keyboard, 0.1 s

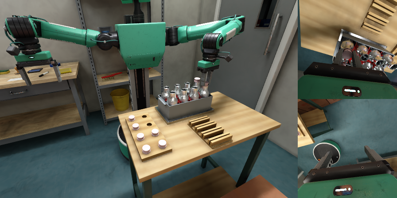R -469 209 584, 0 100 0, -96 0 -28, 110. L 293 296 705, 0 100 -1, -86 0 -51, 30. Base. Camera 466, -2 48 88, 100 4 0

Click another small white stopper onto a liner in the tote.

L> x10
